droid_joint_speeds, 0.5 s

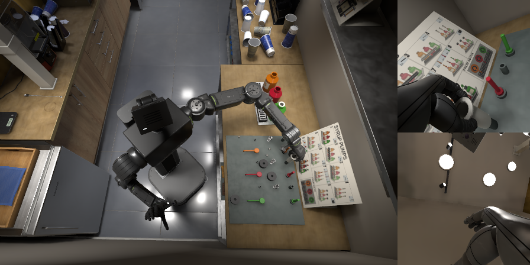R joints -20 14 -2 138 28 50 -29, 353 -244 372, 80 -18 57, -57 3 82, 81, tips 13 -10 103, 18 89 104, 3 90 105, -11 90 102, -24 88 86. L joints 84 72 -97 78 77 -42 24, 578 497 125, 0 -1 -100, -98 -18 0, 23, tips 13 -19 104, 20 -55 105, 5 -56 105, -8 -34 55, -18 -33 50. Torso joints 771. Base. Camera 480 -138 1275, -31 28 -91, 69 73 -1

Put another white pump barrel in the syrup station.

[0.00, 0.00, 0.00, 0.00, 0.00, 0.00, 0.00, 0.00, 0.000, 0.000, 0.000, 0.000, 0.000, 0.000, 0.000, 0.000, 0.000, 0.000, 0.000, 0.000, 0.000, 0.000, 0.000, 0.13, 0.04, 0.09, 0.05, 0.03, -0.21, -0.06, 0.90, -0.002, 0.001, 0.000, -0.001, 0.003, -0.002, 0.000, 0.000, 0.000, 0.000, 0.000, -0.003, 0.002, 0.000, -0.003, 0.000, 0.000, 0.000, 0.000]
